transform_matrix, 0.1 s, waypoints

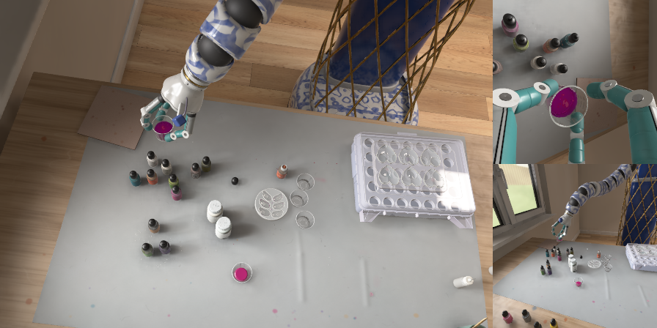R 628 -680 126, 31 -47 -83, -56 -79 24, 41, tips 0 -31 147, 21 12 145, -25 18 146. Camera 1065 -510 944, -42 3 -91, -11 99 9
matrix: 0.770 -0.560 0.306 0.628 -0.389 -0.792 -0.471 -0.680 0.506 0.244 -0.827 0.126; gripper: 0.041; thumb: 0.000 -0.031 0.147; index: 0.021 0.012 0.145; middle: -0.025 0.018 0.146

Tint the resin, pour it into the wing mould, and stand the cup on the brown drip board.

matrix: 0.746 -0.605 0.278 0.589 -0.434 -0.759 -0.486 -0.755 0.505 0.242 -0.829 0.126; gripper: 0.027; thumb: 0.000 -0.025 0.146; index: 0.020 0.012 0.145; middle: -0.020 0.011 0.144
